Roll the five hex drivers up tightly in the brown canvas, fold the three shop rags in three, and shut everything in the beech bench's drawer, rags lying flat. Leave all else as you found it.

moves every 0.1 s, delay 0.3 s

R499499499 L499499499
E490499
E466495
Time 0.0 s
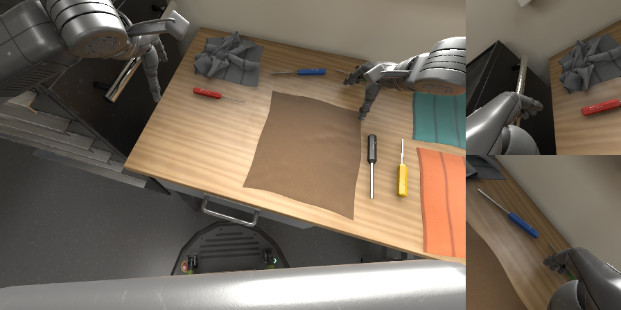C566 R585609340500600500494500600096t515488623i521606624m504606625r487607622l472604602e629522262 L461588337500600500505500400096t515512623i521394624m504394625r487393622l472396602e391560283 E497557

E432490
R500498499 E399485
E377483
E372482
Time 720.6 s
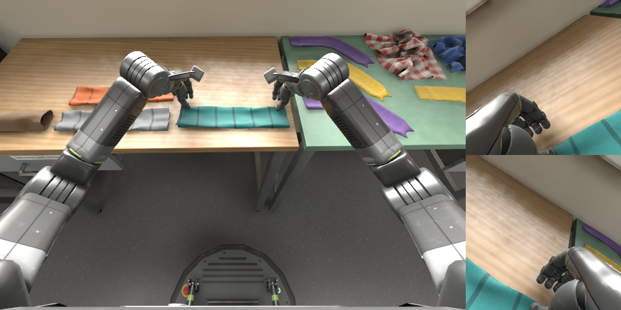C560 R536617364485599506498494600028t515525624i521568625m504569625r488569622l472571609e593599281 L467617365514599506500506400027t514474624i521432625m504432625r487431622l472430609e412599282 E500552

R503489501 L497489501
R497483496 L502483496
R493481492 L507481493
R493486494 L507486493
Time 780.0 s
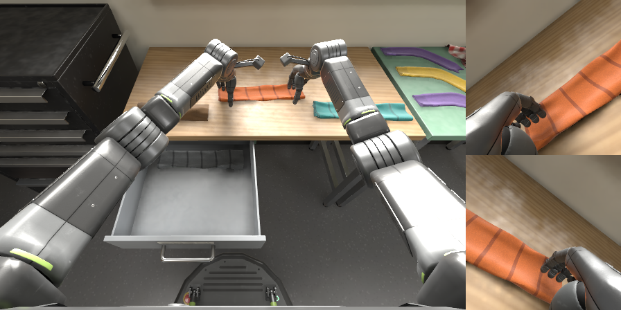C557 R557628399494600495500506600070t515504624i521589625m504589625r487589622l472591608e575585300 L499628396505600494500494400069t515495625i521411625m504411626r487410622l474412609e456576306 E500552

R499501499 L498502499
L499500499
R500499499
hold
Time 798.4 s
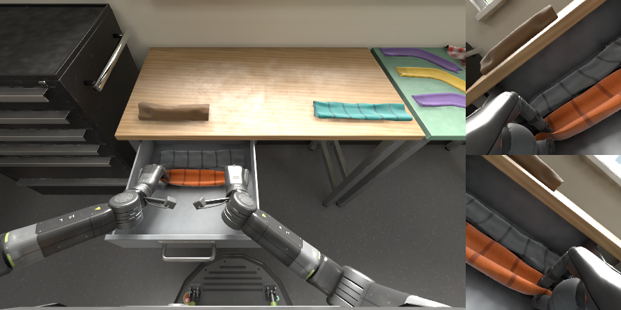C557 R499664329495595530500470595000t514537626i520551626m504552627r487547622l472549609e567630245 L442664329505595530500531405000t515463625i522448626m504450626r487453622l472451609e380595249 E500552

hold
hold
hold
L501499501
L502499501
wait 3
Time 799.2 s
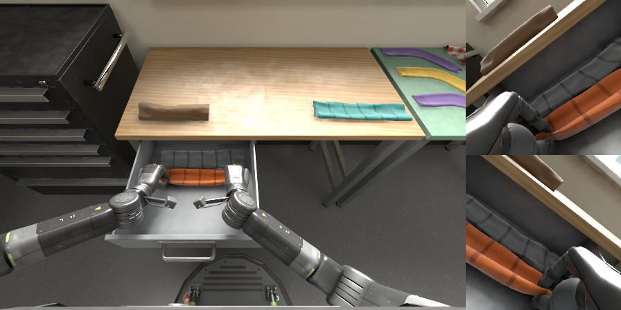C557 R499664329494595530500470595000t514537626i520551626m504552627r487547622l472549609e567630245 L442664330505595531500531405000t515463625i522448626m504450626r487453622l472451609e381595249 E500552

R500499499t502521492i500489495m500493496r500501500l500501501 L501499499t502480493i498511496m501505497r500499500l500499500
R500499498t502515495i500494497m500496497r500502500l500503501 L501499497499500500500t501487496i499506498m500502498r500497500l500497500
R500498497499501500500t501502498i500505500m500504498r500510500l500509500 L500499496t500499498i500496499m500493499r500493500l499491500
R501498496t501503499i500501499m501501498r500506500l501505500 L500498496499500500500t500497499i500498500m500497500l500495500
R501498496499500500500t500497499i500506499m501506499r500508500l502506500 L501498497499500500500t500503499i500490500m500493500r501492500l500493500
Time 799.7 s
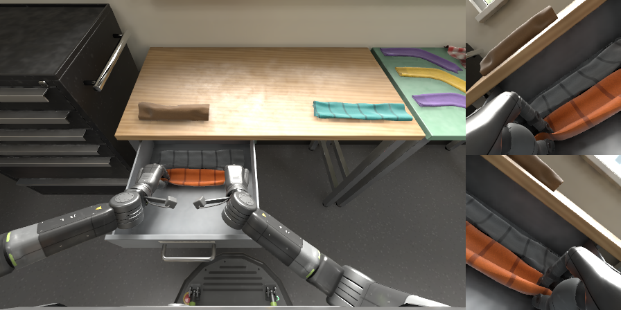C557 R499664329494595530500470595000t514537625i521552626m503552627r487548622l472550610e566630244 L442664329505595530500530405000t515463625i521448626m504449626r487452622l473450609e380595249 E500552

R501499497t500498500i500504500m501504500r500503500l500504500 L501498497t500502500i500495499m500497500r500495500
R501498497499500500500t500492500i500509500m500508500r500508500l500508500 L501498497499500500500t500507500i500492499m500493500r500492500l499491500
R501498497t500497500i500503500m500502500r500503500l499505500 L500499497t500502500i500499500m500498500r500497500l500496500
R501499497499500500500t500493500i500506500m500506500r500507500l500507500 L501499497499500500500t500506500i500495500m500494500r500493500l500493500
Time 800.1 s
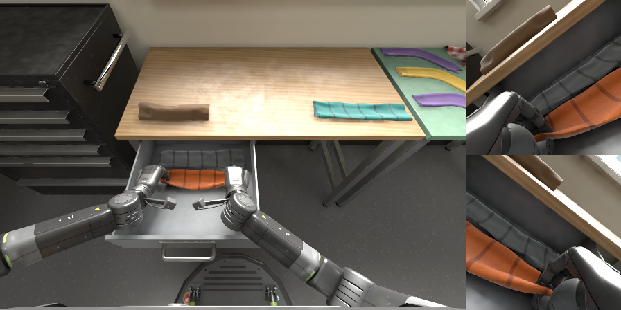C557 R499663327495596529500471596005t515537624i521557625m504557625r487557622l473557609e566630244 L442663328505596529500529404006t515463624i521442626m504443625r488444622l473442609e380594249 E500552

R500499497498500500500t500498500i500501500m500502500r500503500l500503500 L501499496498500500500t500503500i500499500m500497500r500497500l500498500
R500499497t500493500i500506500m500507500r500507500l500507500 L501498496t500508500i500493500m500492500r500493500l500493500
R500498497t500498500i500502500m500502500r500502500l500502500 L501498497499500501500t501502500i500498500m500498500r500498500l500498500
R501499497499500500500t500493500i500507500m500506500r500506500l500507500 L501499497t501506500i500494500m500494500r500494500l500494500
